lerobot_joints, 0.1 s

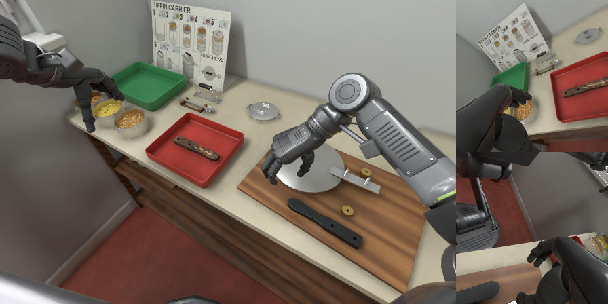R joints 99 58 -79 93 126 -90 -74, 453 -242 920, 2 1 -100, -39 92 0, 51, tips 15 14 124, 24 80 125, 6 80 125, -10 40 66, -22 39 59. L joints 117 52 -73 118 80 -97 64, 466 193 1051, 0 0 -100, -100 0 0, 96, tips 15 12 123, 21 -106 124, 4 -106 125, -13 -107 122, -28 -104 102. Torso joints 185. Base. Camera 118 -206 1368, 64 20 -75, 23 -97 -7
{"right_j1.pos": 98.9, "right_j2.pos": 57.6, "right_j3.pos": -79.1, "right_j4.pos": 92.9, "right_j5.pos": 126.1, "right_j6.pos": -90.3, "right_j7.pos": -74.4, "right_grip.pos": 53, "right_thumb_x.pos": 15.1, "right_thumb_y.pos": 13.7, "right_thumb_z.pos": 124.2, "right_index_x.pos": 23.6, "right_index_y.pos": 79.8, "right_index_z.pos": 125.4, "right_middle_x.pos": 6.2, "right_middle_y.pos": 79.6, "right_middle_z.pos": 125.2, "right_ring_x.pos": -10.2, "right_ring_y.pos": 40.2, "right_ring_z.pos": 66.1, "right_little_x.pos": -21.6, "right_little_y.pos": 38.8, "right_little_z.pos": 59.4, "left_j1.pos": 116.9, "left_j2.pos": 51.8, "left_j3.pos": -72.7, "left_j4.pos": 118.0, "left_j5.pos": 80.5, "left_j6.pos": -97.3, "left_j7.pos": 63.8, "left_grip.pos": 100, "left_thumb_x.pos": 15.1, "left_thumb_y.pos": 12.0, "left_thumb_z.pos": 123.1, "left_index_x.pos": 21.1, "left_index_y.pos": -105.7, "left_index_z.pos": 124.2, "left_middle_x.pos": 4.0, "left_middle_y.pos": -106.2, "left_middle_z.pos": 125.3, "left_ring_x.pos": -12.5, "left_ring_y.pos": -106.9, "left_ring_z.pos": 121.6, "left_little_x.pos": -28.1, "left_little_y.pos": -104.4, "left_little_z.pos": 102.2, "t1.pos": 185.4, "forward.pos": 0.0, "left.pos": 0.0, "turn_left.pos": 0.0}

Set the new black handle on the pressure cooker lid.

{"right_j1.pos": 97.8, "right_j2.pos": 57.3, "right_j3.pos": -78.1, "right_j4.pos": 89.1, "right_j5.pos": 126.8, "right_j6.pos": -105.1, "right_j7.pos": -92.2, "right_grip.pos": 53, "right_thumb_x.pos": 15.2, "right_thumb_y.pos": 14.0, "right_thumb_z.pos": 124.1, "right_index_x.pos": 23.5, "right_index_y.pos": 79.8, "right_index_z.pos": 125.4, "right_middle_x.pos": 6.2, "right_middle_y.pos": 80.0, "right_middle_z.pos": 124.9, "right_ring_x.pos": -10.3, "right_ring_y.pos": 40.4, "right_ring_z.pos": 65.4, "right_little_x.pos": -21.1, "right_little_y.pos": 39.3, "right_little_z.pos": 59.1, "left_j1.pos": 116.9, "left_j2.pos": 51.8, "left_j3.pos": -72.7, "left_j4.pos": 118.0, "left_j5.pos": 80.5, "left_j6.pos": -97.3, "left_j7.pos": 63.8, "left_grip.pos": 100, "left_thumb_x.pos": 15.1, "left_thumb_y.pos": 12.0, "left_thumb_z.pos": 123.1, "left_index_x.pos": 21.1, "left_index_y.pos": -105.7, "left_index_z.pos": 124.2, "left_middle_x.pos": 4.0, "left_middle_y.pos": -106.2, "left_middle_z.pos": 125.3, "left_ring_x.pos": -12.5, "left_ring_y.pos": -106.9, "left_ring_z.pos": 121.6, "left_little_x.pos": -28.1, "left_little_y.pos": -104.4, "left_little_z.pos": 102.2, "t1.pos": 185.4, "forward.pos": 0.0, "left.pos": -0.1, "turn_left.pos": 0.0}
